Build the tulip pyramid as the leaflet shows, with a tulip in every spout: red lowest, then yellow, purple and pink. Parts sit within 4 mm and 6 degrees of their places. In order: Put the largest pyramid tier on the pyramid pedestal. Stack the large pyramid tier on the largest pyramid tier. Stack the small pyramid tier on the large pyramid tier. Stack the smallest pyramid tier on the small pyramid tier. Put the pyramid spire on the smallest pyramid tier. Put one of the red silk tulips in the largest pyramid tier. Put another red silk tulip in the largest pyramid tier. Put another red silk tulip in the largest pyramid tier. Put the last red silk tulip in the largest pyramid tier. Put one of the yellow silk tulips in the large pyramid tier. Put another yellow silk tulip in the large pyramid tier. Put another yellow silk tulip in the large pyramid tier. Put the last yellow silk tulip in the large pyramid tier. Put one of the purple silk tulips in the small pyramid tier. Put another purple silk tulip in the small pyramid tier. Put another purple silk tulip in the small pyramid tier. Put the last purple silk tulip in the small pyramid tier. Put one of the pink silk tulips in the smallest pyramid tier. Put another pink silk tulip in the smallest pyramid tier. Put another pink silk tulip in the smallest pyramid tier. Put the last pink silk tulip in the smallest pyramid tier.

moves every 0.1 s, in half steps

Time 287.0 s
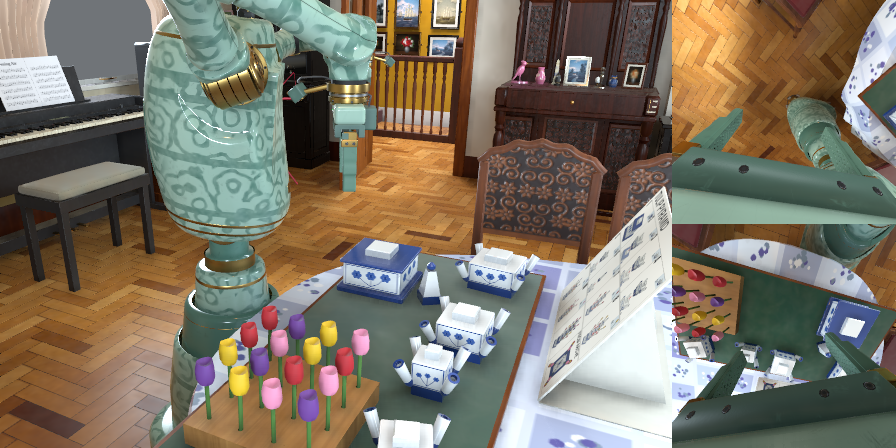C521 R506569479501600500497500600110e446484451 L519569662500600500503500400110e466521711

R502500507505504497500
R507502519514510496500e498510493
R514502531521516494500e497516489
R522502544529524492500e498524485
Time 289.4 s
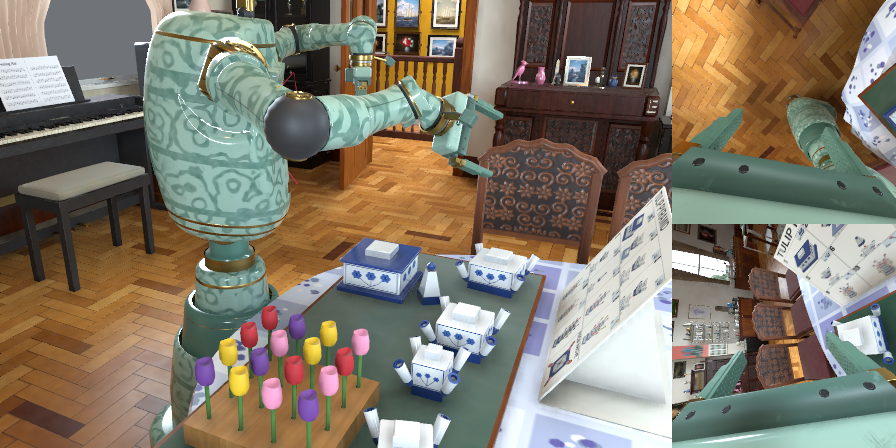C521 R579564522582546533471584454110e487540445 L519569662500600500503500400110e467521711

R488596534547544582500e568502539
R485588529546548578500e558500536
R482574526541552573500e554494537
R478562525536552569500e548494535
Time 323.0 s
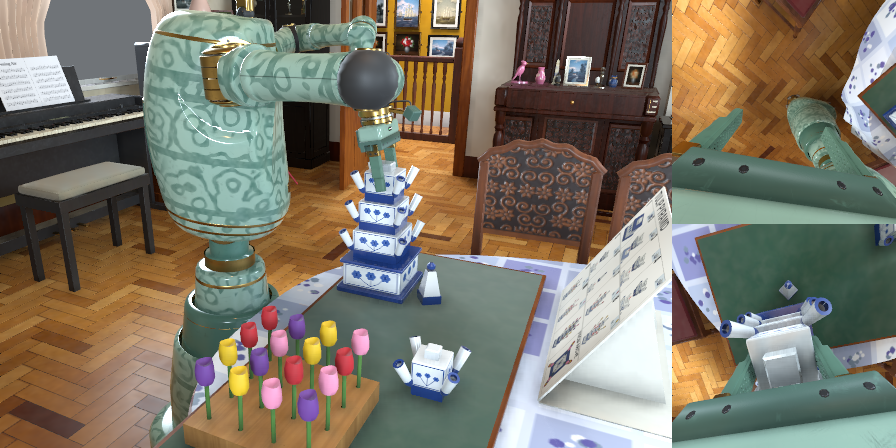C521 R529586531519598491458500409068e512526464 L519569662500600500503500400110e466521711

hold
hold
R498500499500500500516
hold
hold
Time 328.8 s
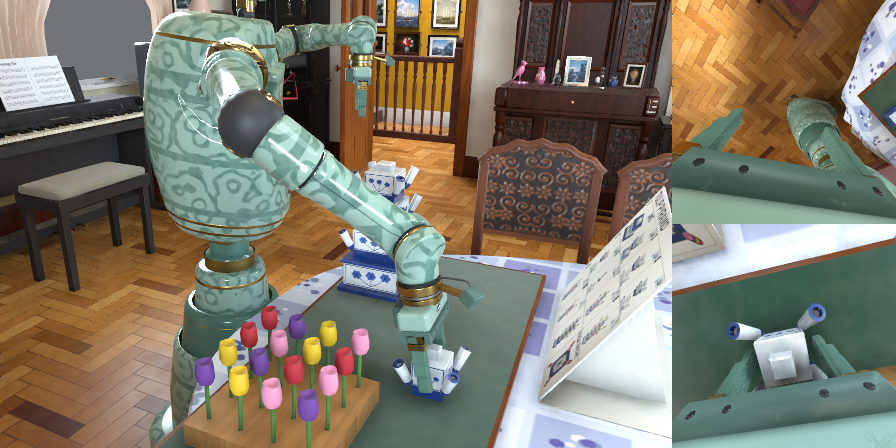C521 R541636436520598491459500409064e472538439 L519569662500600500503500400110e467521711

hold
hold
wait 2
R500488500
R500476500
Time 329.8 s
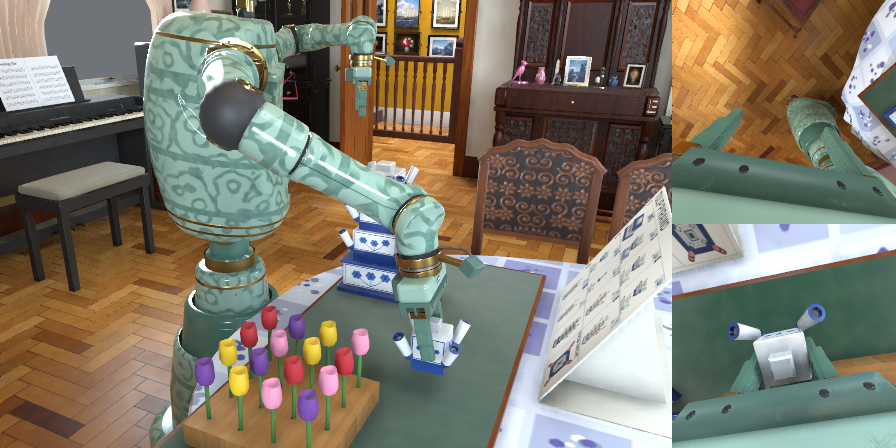C521 R540623439521597492463500407054e465534437 L519569662500600500503500400110e467521711

R491408552504470499500
R490410555504466499500
R489414559504464499500
R488418563504464499500
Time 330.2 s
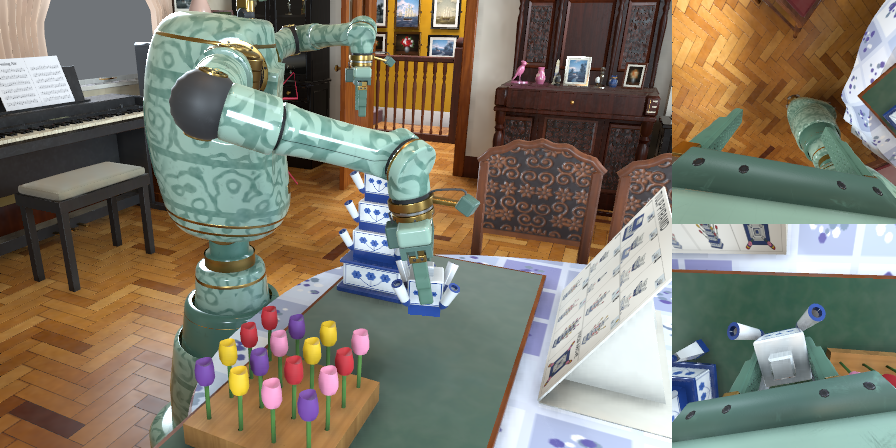C521 R538604450523597499486503401054e457531436 L519569662500600500503500400110e467521711

R487420567502464499500
R486424569502464499500
R485428571502464499500
R484434575502462501500
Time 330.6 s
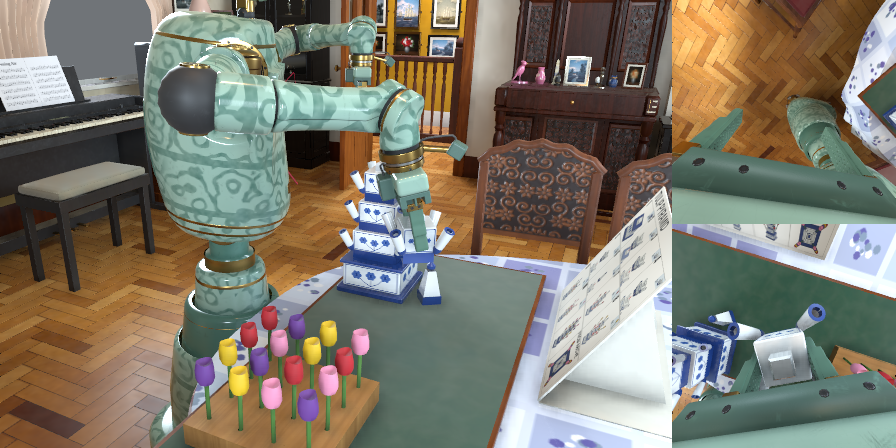C521 R535588465523597507512504401054e454530436 L519569662500600500503500400110e467521711

R484438577500462500500
R483442578500462500500
R485448581501462498500
R486452583500462500500
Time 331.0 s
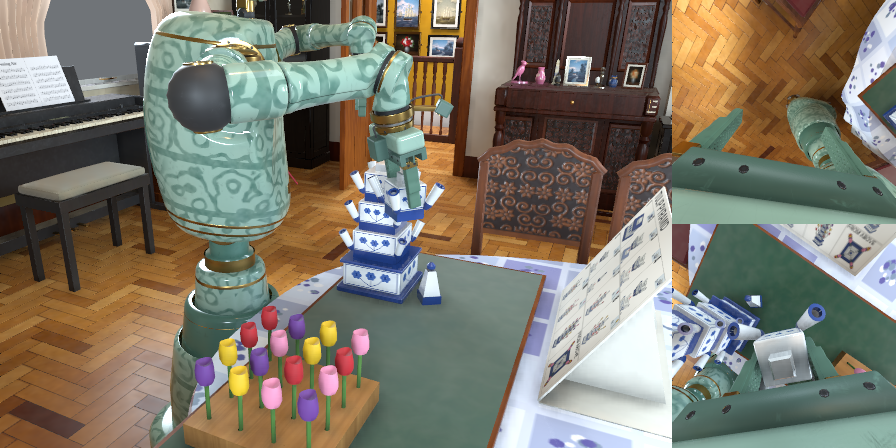C521 R532576481522597512538503407054e458529437 L519569662500600500503500400110e467521711

R488456584500462500500
R490460585500462500500
R492464585500462500500e566490511
R492466585498462499500e574484518
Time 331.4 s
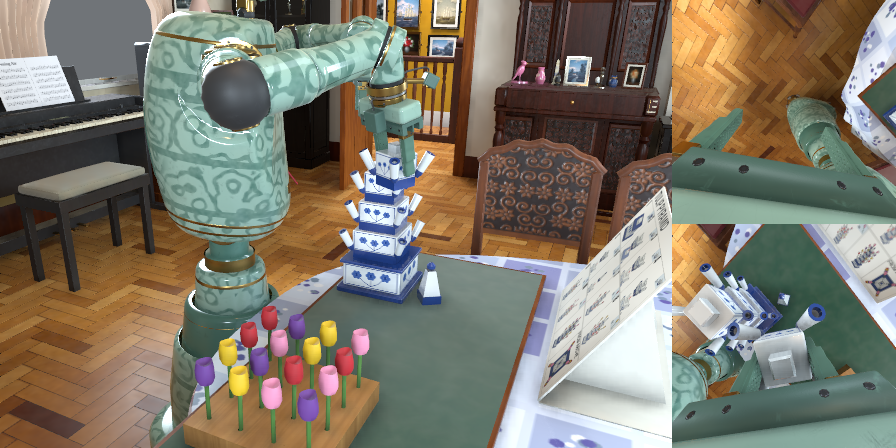C521 R530568498518597516562502421054e470528438 L519569662500600500503500400110e467521711

R494468584498462499500e577480523
R497472582498462501500
R499476581498464501500
R502480578498466501500
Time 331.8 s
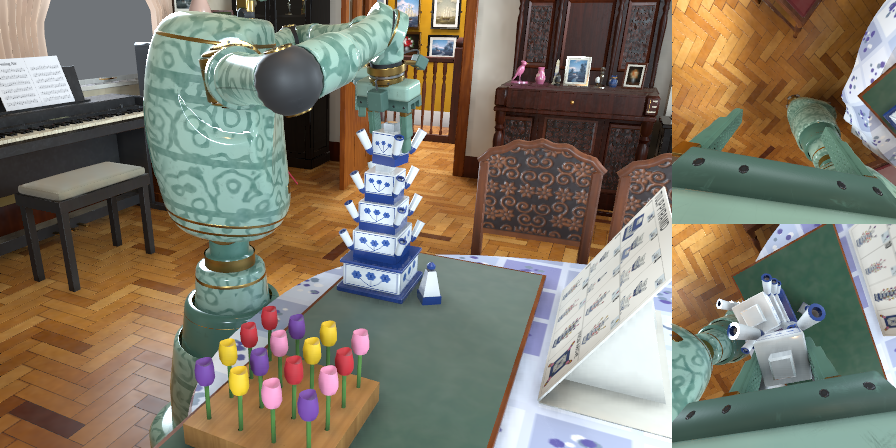C521 R529562516513598518581500441054e487524444 L519569662500600500503500400110e467521711

R502484571500470500500
R502490565500478500500
R501500554500486500500
R501508540500492500500
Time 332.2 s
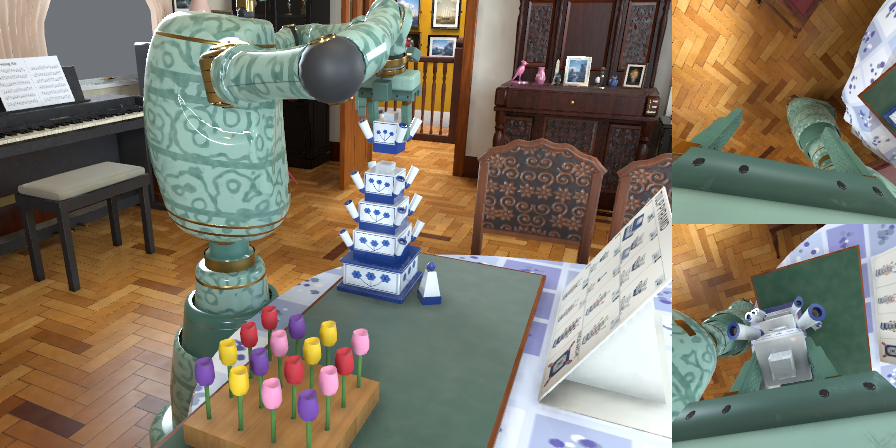C521 R529560530509598518590500455054e500521453 L519569662500600500503500400110e467521711

R500514521
R500512506
R498508499
R499504498
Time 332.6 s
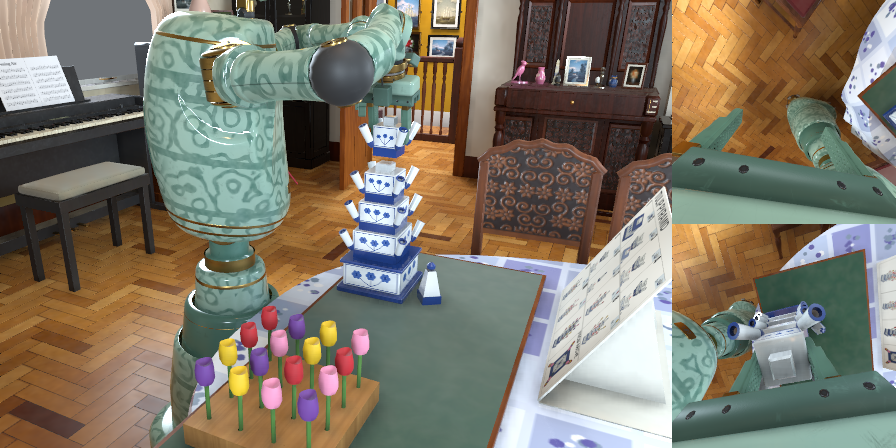C521 R530563532509598519590500457054e503523454 L519569662500600500503500400110e467521711

hold
hold
hold
R498500499
R496502499501498498500
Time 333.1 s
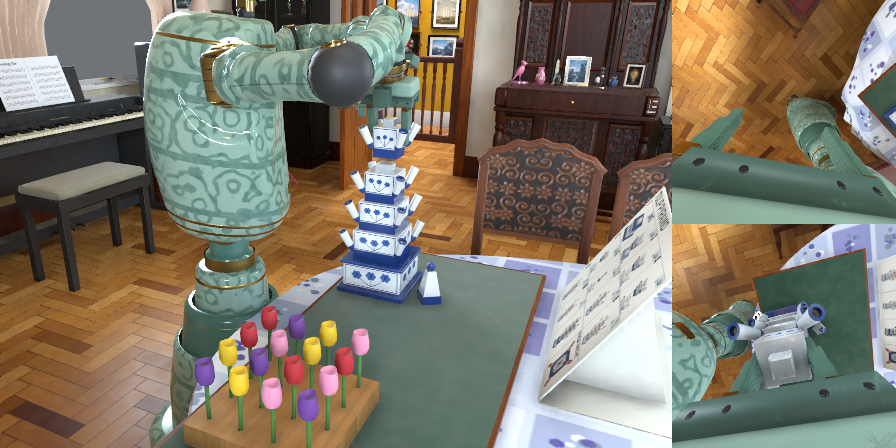C521 R529564532509598519590500457054e502523454 L519569662500600500503500400110e467521711

R492504498
R492506498
R494508498
R496510499
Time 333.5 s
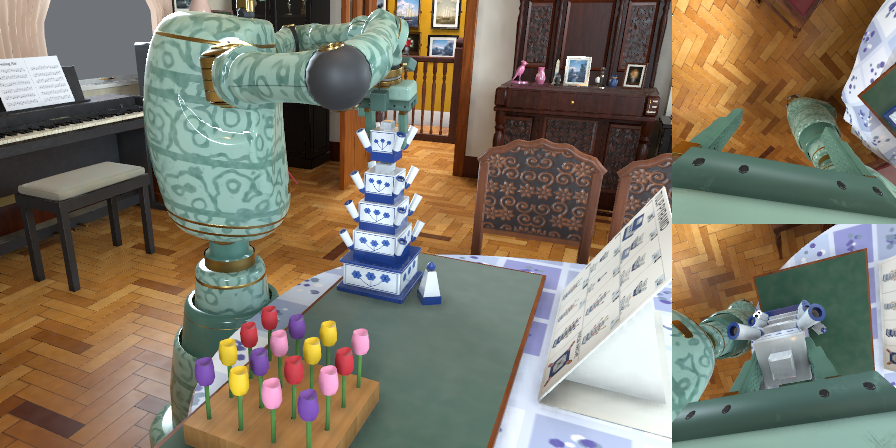C521 R528565532510598519591499458054e501524453 L519569662500600500503500400110e467521711

R498510499
R498508499
R499508502
R499510502
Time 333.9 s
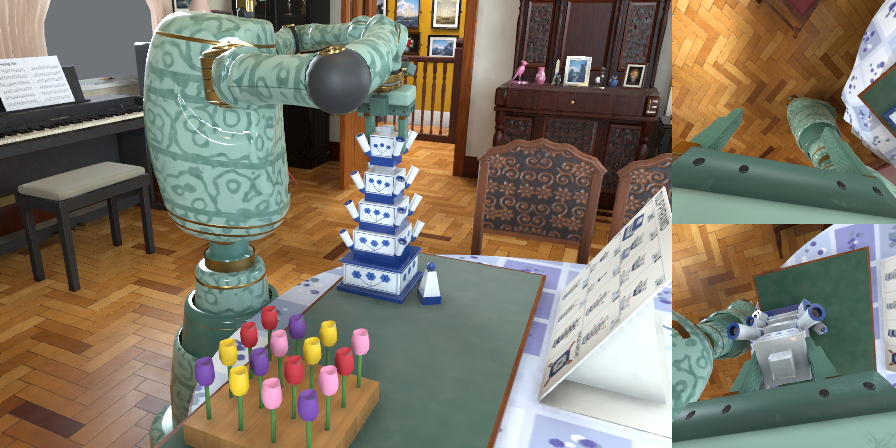C521 R528568532509598519591499458054e501525453 L519569662500600500503500400110e467521711

R500510500
R498510499
R498510499
R498510499
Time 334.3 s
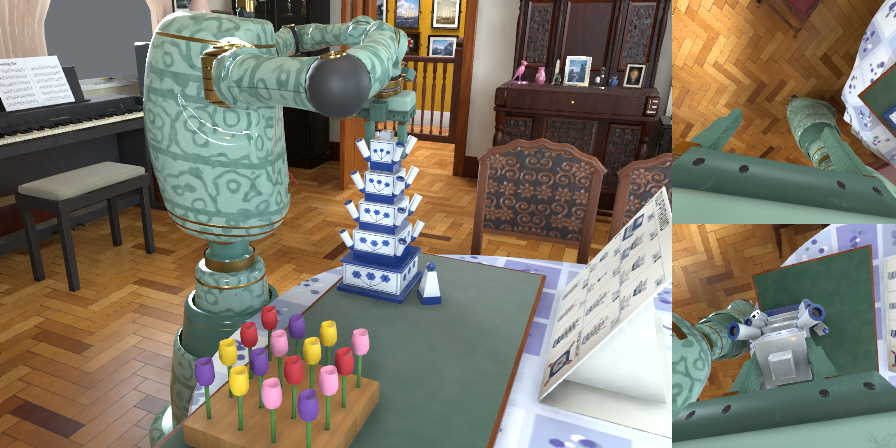C521 R528570532509598519591499458054e501527453 L519569662500600500503500400110e467521711

R500508500
R500504500
hold
hold
R500498500500500500500
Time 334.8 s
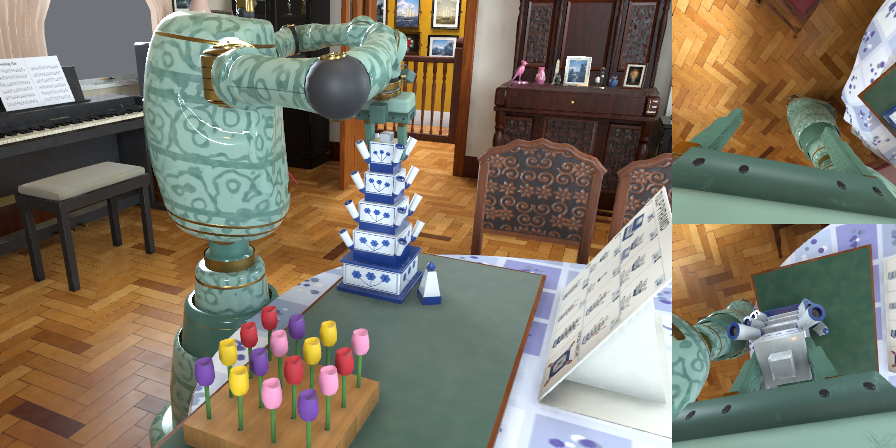C521 R528571532510598519590499457054e501527453 L519569662500600500503500400110e467521711

hold
hold
hold
R500500500500500500516
hold
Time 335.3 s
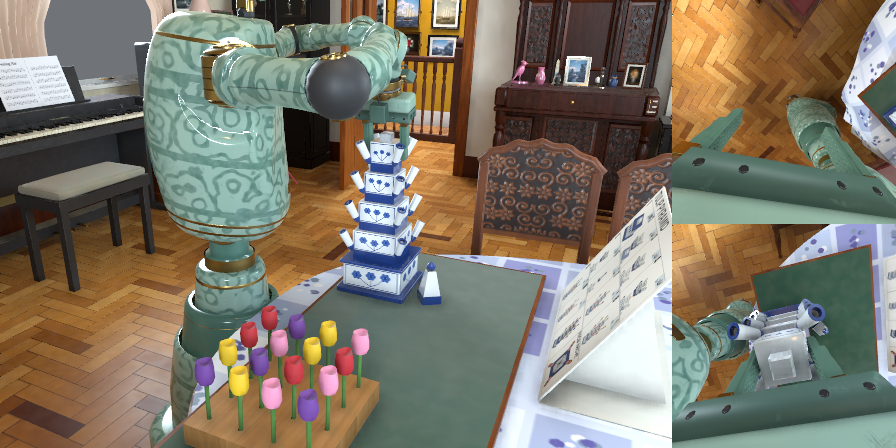C521 R528571532510598519590499457070e501527453 L519569662500600500503500400110e467521711

hold
hold
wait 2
R498490499
R498478499
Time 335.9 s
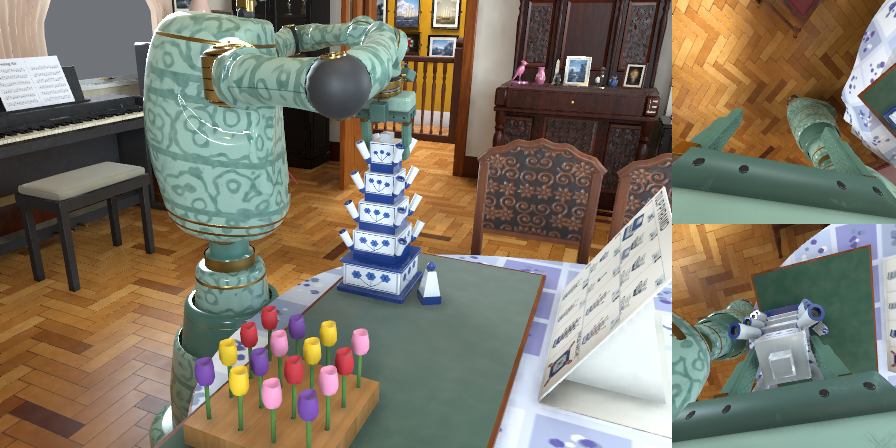C521 R528570532510598519591499457070e501527453 L519569662500600500503500400110e467521711

R498458499502500501500
R500442500
R502440501
R505450497
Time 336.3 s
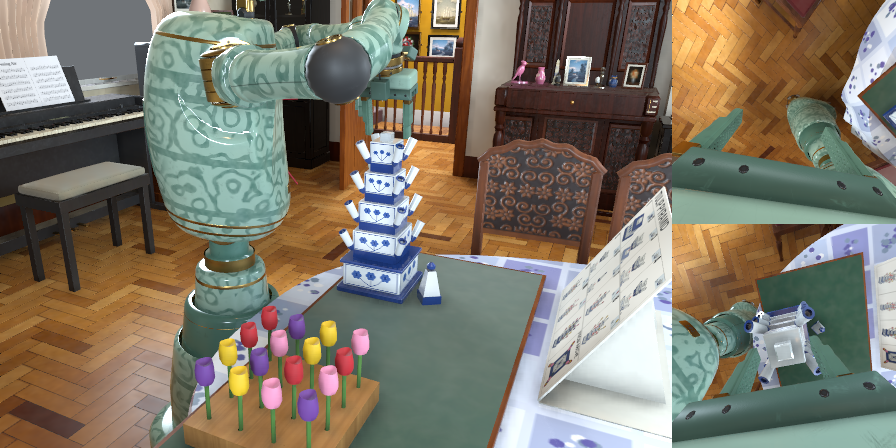C521 R529558532510598520590500457070e501522454 L519569662500600500503500400110e467521711

R519462491498504501500
R539474482497508503500
R560490474494518507500
R572502467491526510494
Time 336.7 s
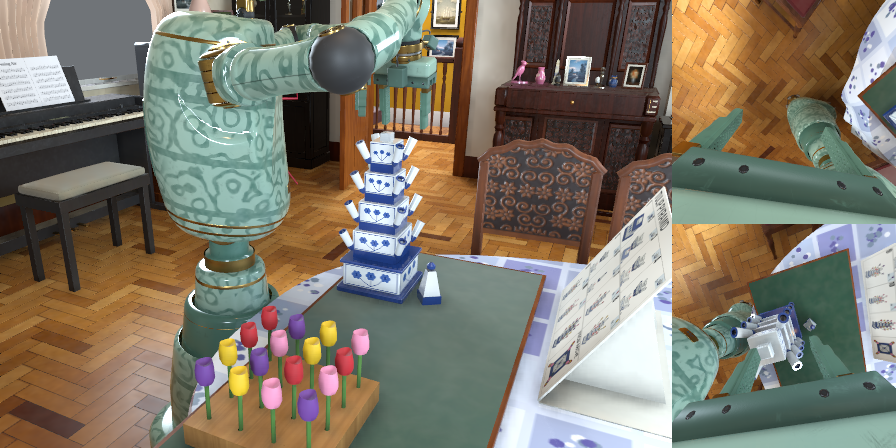C521 R538554528508598516586502449070e503519455 L519569662500600500503500400110e467521711

R576514462488532511500
R576524462488536511500
R572536461488536513500
R564548460488536513500
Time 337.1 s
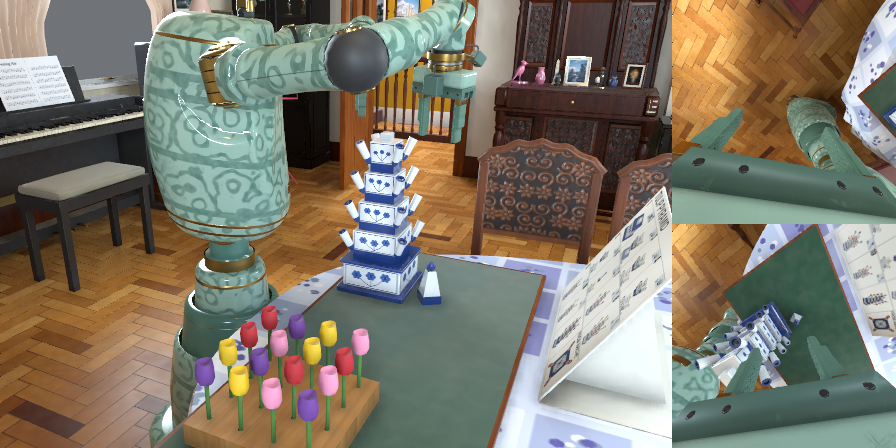C521 R554560520500600507570505429064e508519460 L519569662500600500503500400110e467521711

R547564462490536514500
R531576465490534514500
R510586472489534516500
R492592479487534517500e508528507
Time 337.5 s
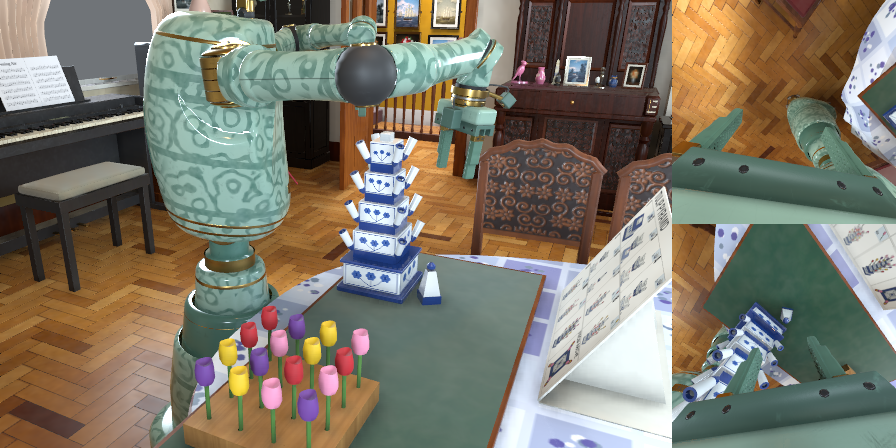C521 R559576513489599501549506413064e512524463 L519569662500600500503500400110e467521711

R479596486487532517500e510528509
R474596490489530518500e510532509
R473598494490530520500
R473596498490528520500
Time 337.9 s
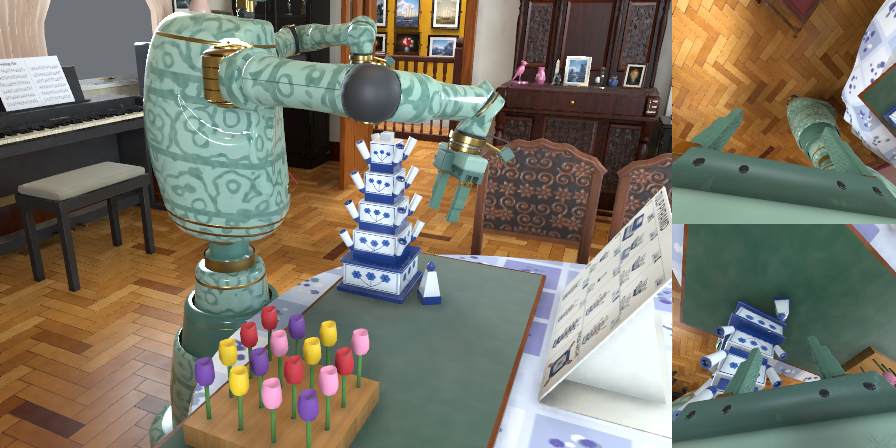C521 R554597511475597496528504404064e514531465 L519569662500600500503500400110e467522711

R477588501489522516500
R480580503492518512500
R487566502496510507500
R494552500497504503500
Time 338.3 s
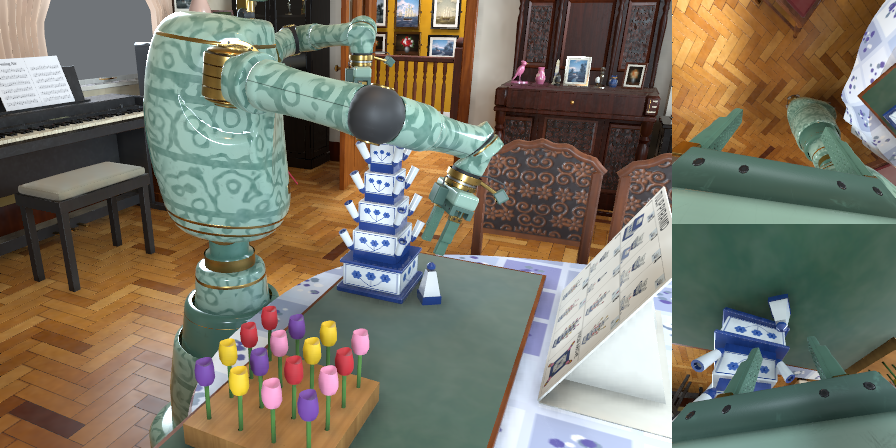C521 R551613511466594495517500401064e516540469 L519569662500600500503500400110e467522711

R498536499
R499522502
R499510502
R498506499
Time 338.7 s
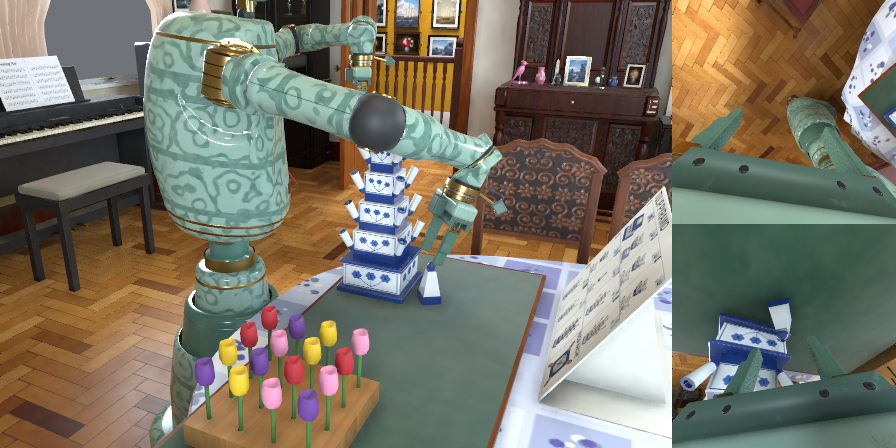C521 R551618511466594494517500401064e517543471 L519569662500600500503500400110e467522711

hold
R500500500
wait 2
R498510499501504498500
R498526501
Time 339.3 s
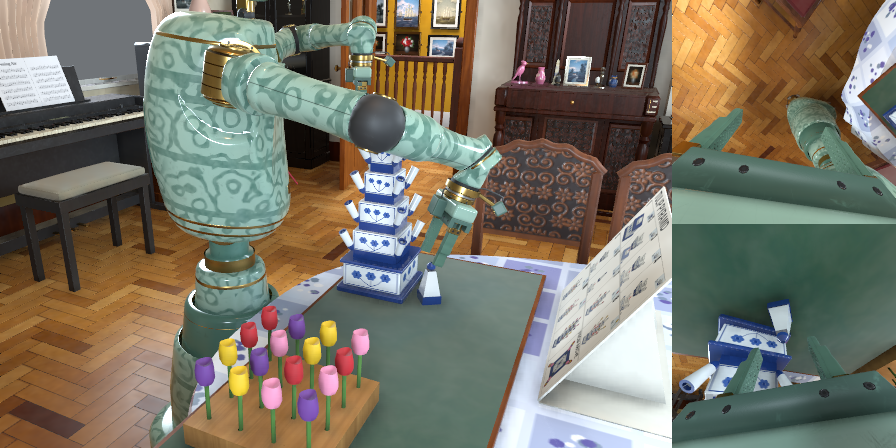C521 R551619511467594495516500401064e516544470 L519569662500600500503500400110e467522711

R498546501499504498500
R500562500
R500570500500500500500
R500568500e502534521
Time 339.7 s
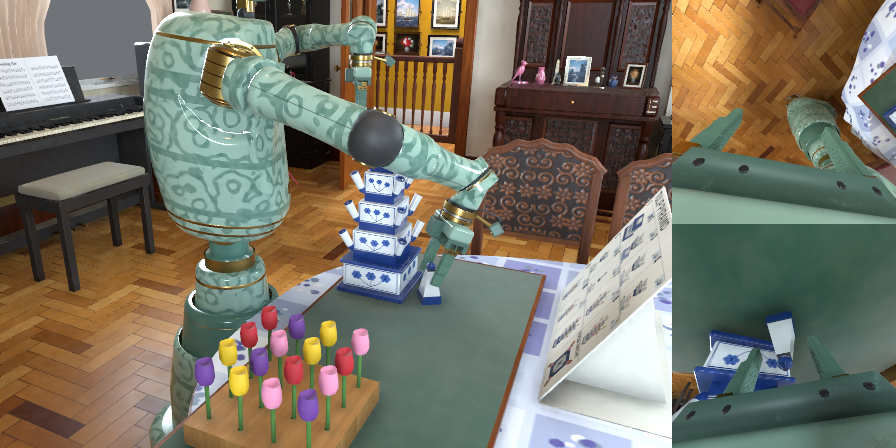C521 R551631511467594495515500401064e516551473 L519569662500600500503500400110e467522711

R500552500
R500534500
R498520499
R500510500
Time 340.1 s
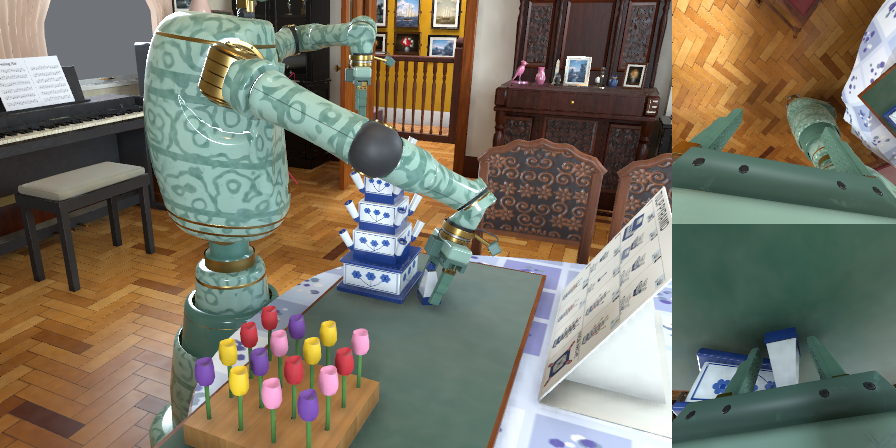C521 R551640511467594495515500401064e517555476 L519569662500600500503500400110e467521711

R500504500
hold
hold
R498498499500500500466
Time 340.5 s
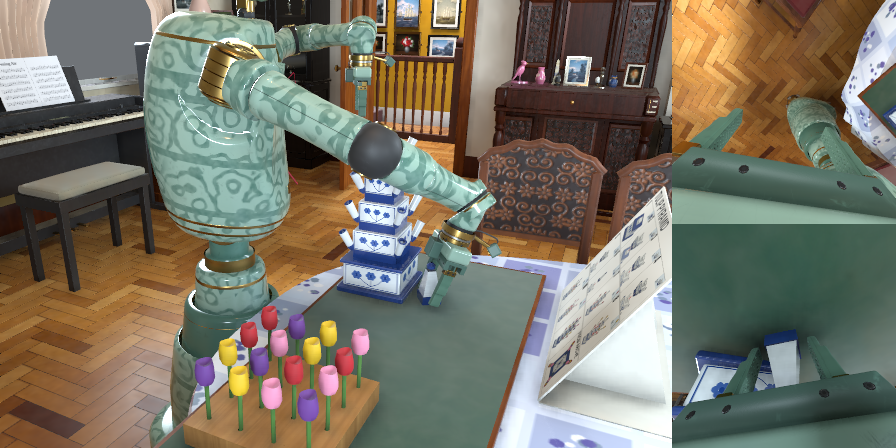C521 R551640511467594495515500401064e517556477 L519569662500600500503500400110e467521711

hold
hold
hold
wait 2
R500488500
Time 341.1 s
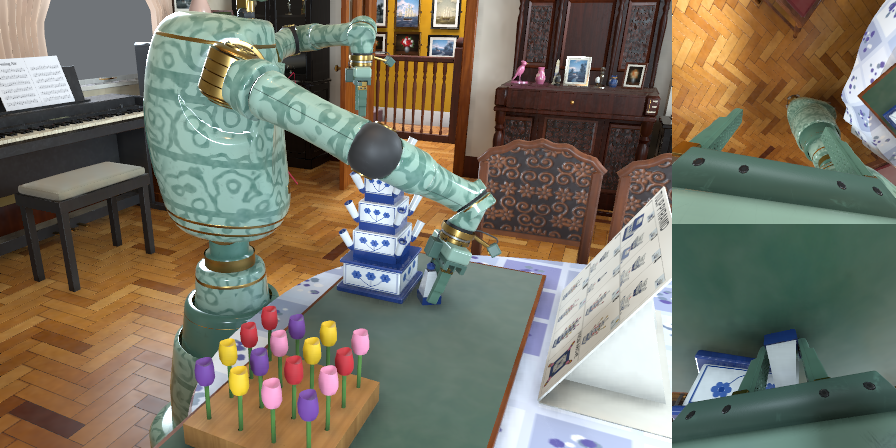C521 R551640511467594495515500401039e517556476 L519569662500600500503500400110e467521711

R500474500
R499454498500506500500
R499436496500512500500
R496430491500522500500
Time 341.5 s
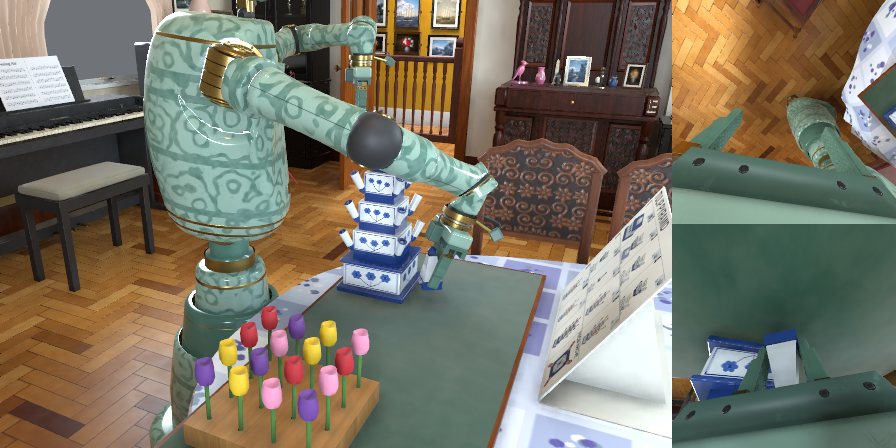C521 R551630511467594497509500400039e516551473 L519569662500600500503500400110e467521711

R494432484500530500500
R491436474500536500500
R489440468499540502500
R485446460501540502500
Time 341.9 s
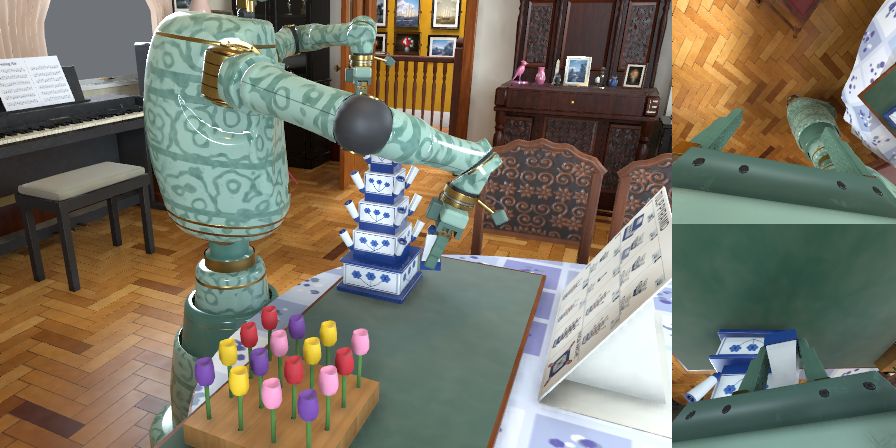C521 R549617505468595506482500402039e511543463 L519569662500600500503500400110e467522711

R482450455501540502500
R478454454500540500500e450466450
R473456457500540500500e449468454
R461456468499538502500
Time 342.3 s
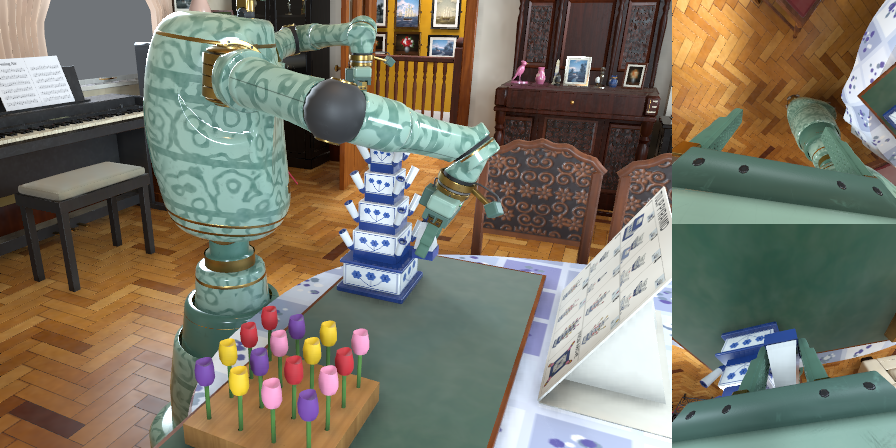C521 R543607496472595516454501411039e501536453 L519569662500600500503500400110e467521711

R454456480499538502500
R450458494499534502500
R452462500501528502500
R457468504501522502500
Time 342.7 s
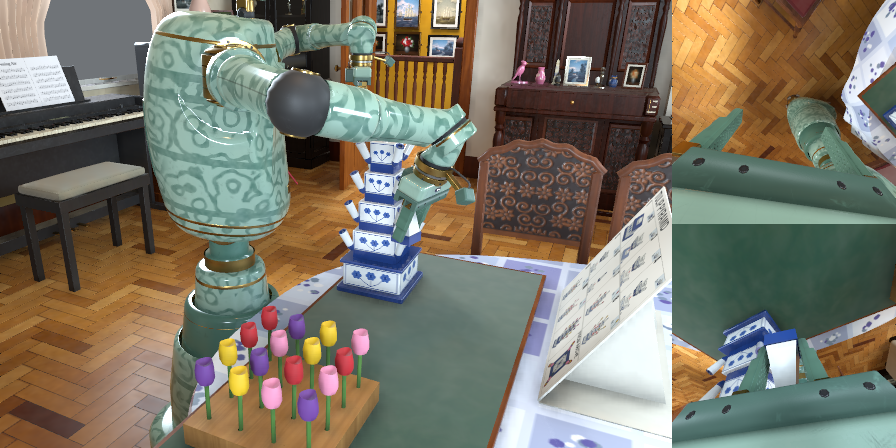C521 R533599494476594523434501425039e488532445 L519569662500600500503500400110e467521711

R463474506499516502500
R472480504499510502500
R482486503
R489492501
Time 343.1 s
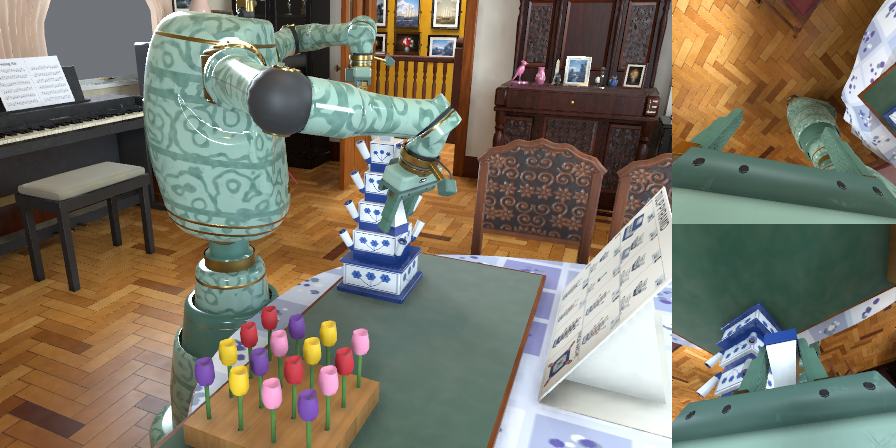C521 R528596495476594524429500429039e482531442 L519569662500600500503500400110e467521711

R496496501500500500500
R498498499
hold
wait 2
R499494502 L498494499
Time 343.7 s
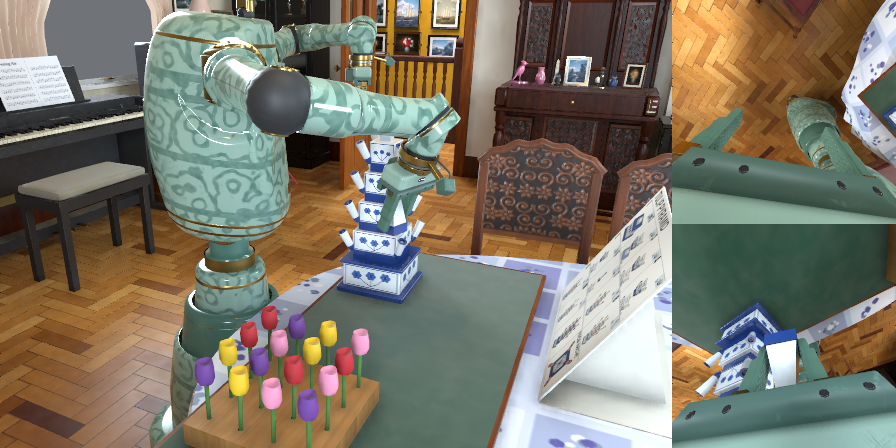C521 R528595495476594524429500429039e482531442 L519569662500600500503500400110e467521711

R498482501e498494501 L498484499e500494500
R498466499e494486500 L498468499e500482500
R499454498e491482502 L498454501e501476498
R498450499e493476502 L498450501e501470498
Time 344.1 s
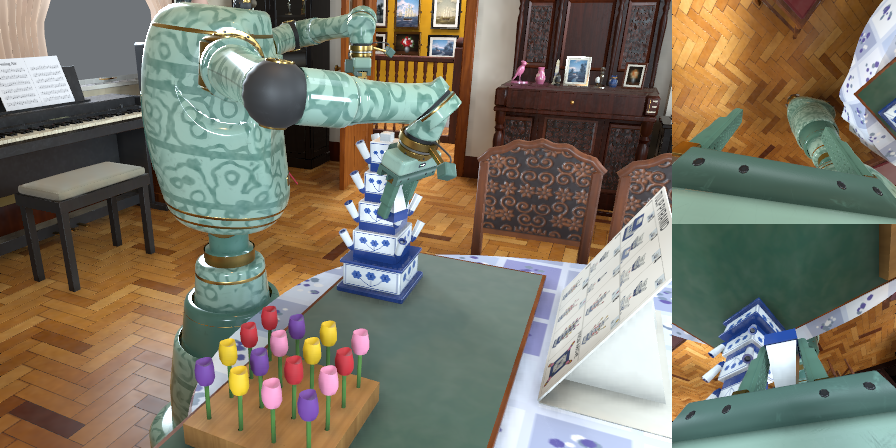C521 R528587495476594524429501429039e481529442 L519561662501600500503500400110e467518711

R500452500e495470503 L499452502e499466498
R500458500e497470503 L500458500e499466498
R500460500e497470503 L500462500e499466498
R498462499e497468503 L498462499e499464498
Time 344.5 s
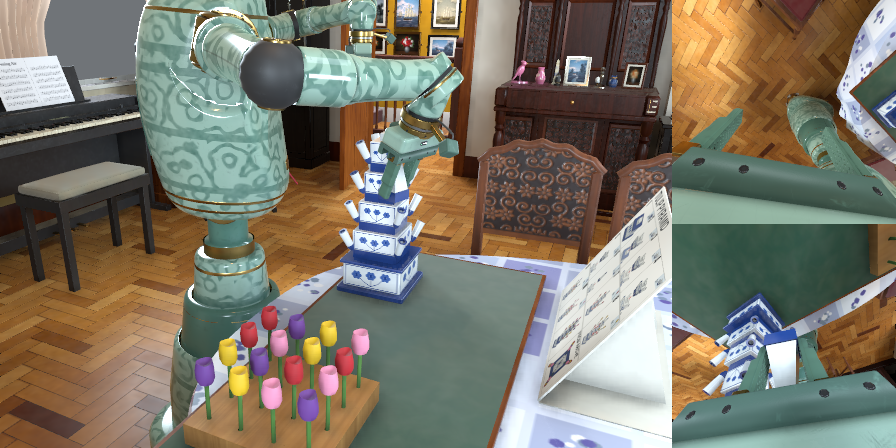C521 R528578495476594524429500429039e480522443 L519553662500600500503500400110e467511711

R498460499e497468503 L498460499e499464498
R500460500e497470503 L500460500e499464498
R500460500e497472503 L500460500e499466498
R500466500e497476503 L500468500e499470498
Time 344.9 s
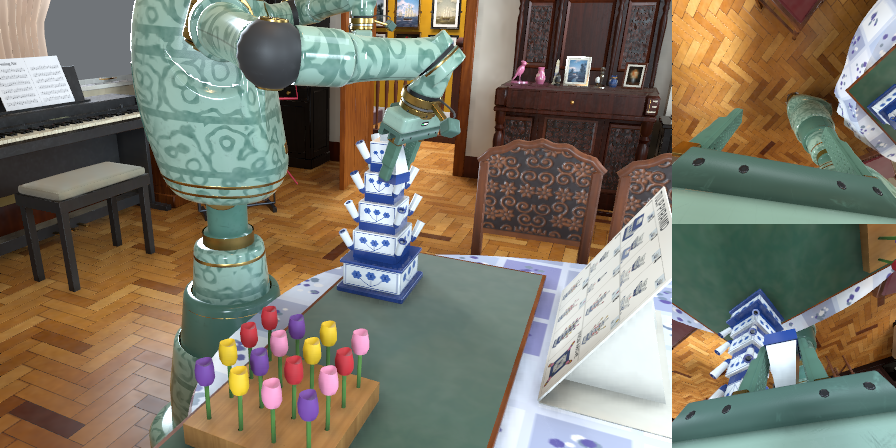C521 R528570495476594524429500429039e479516443 L519544662500600500503500400110e466503710

R500480500e499484504 L500482500e498478499
Re501498504
hold
hold
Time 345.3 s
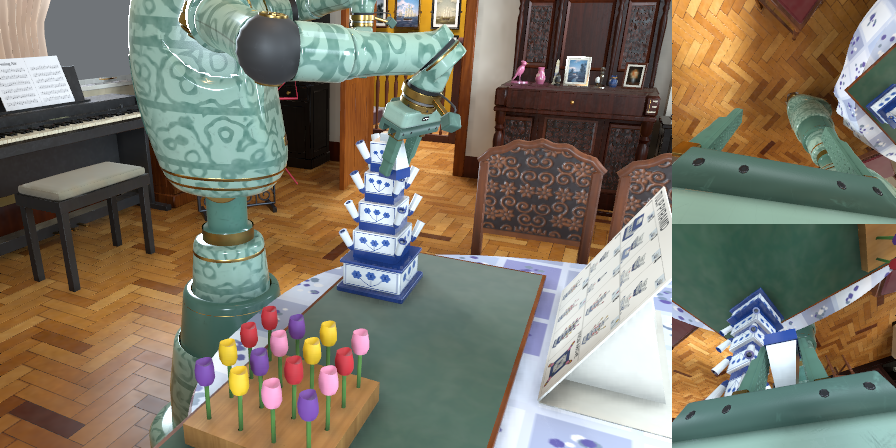C521 R528569495476594524429500429039e479514444 L519543662500600500503500400110e466500710

hold
hold
B502501496
B507503483
B513506466
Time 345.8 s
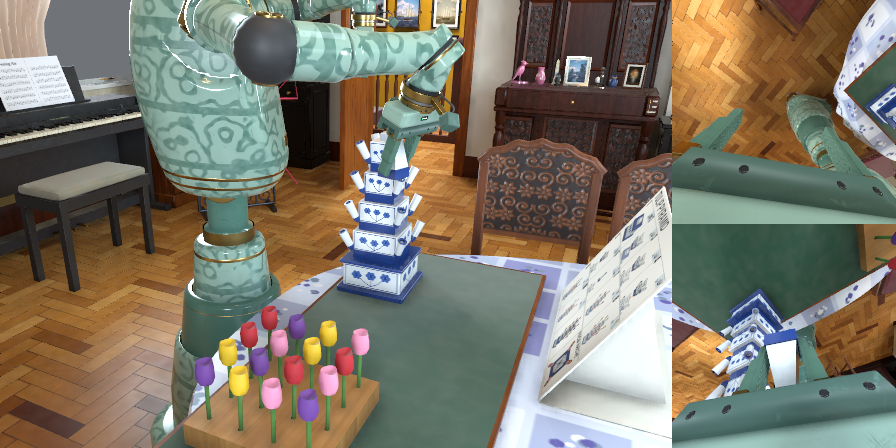C521 R527569494477594524428500431039e478514444 L522543661501600500501500400110e470500710

B520509450
B524511440
B525512437
B524511440
